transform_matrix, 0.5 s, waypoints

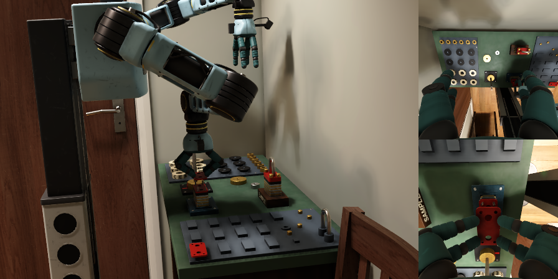R 255 18 890, 0 0 -100, -100 0 0, 24, tips 19 -20 109, 19 20 109, -19 20 109, -19 -20 109. L 441 216 1193, 0 0 -100, 0 -100 0, 112, tips 19 66 131, 19 -66 131, -19 -66 131, -19 66 131. Base. Camera 99 -1387 1305, 13 97 -21, 99 -14 -5
right matrix: -0.002 -1.000 0.002 0.255 -1.000 0.002 0.000 0.018 0.000 -0.002 -1.000 0.890; gripper: 0.024; thumb: 0.019 -0.020 0.109; index: 0.019 0.020 0.109; middle: -0.019 0.020 0.109; ring: -0.019 -0.020 0.109
left matrix: 1.000 0.000 -0.002 0.441 0.000 -1.000 -0.001 0.216 -0.002 0.001 -1.000 1.193; gripper: 0.112; thumb: 0.019 0.066 0.131; index: 0.019 -0.066 0.131; middle: -0.019 -0.066 0.131; ring: -0.019 0.066 0.131
base: 0.000 0.000 0.000

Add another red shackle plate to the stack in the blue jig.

right matrix: 0.007 -1.000 0.001 0.255 -1.000 -0.007 -0.001 0.014 0.001 -0.001 -1.000 0.863; gripper: 0.009; thumb: 0.019 -0.014 0.106; index: 0.019 0.011 0.104; middle: -0.019 0.012 0.104; ring: -0.019 -0.011 0.104
left matrix: 1.000 0.000 0.000 0.441 0.000 -1.000 0.000 0.216 0.000 0.000 -1.000 1.193
